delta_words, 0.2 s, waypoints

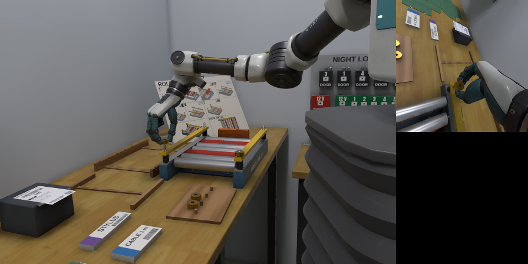R -114 253 1023, 0 100 0, -84 0 -54, 19, tips 16 30 124, 24 64 125, 7 62 125, -10 43 56, -22 42 51. Base. Camera 380, -1 22 97, 100 4 0

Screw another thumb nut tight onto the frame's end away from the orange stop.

R down 5 tipaway 0 close 15t502519494i498488496m500491497r500500500l500500500 B500500500
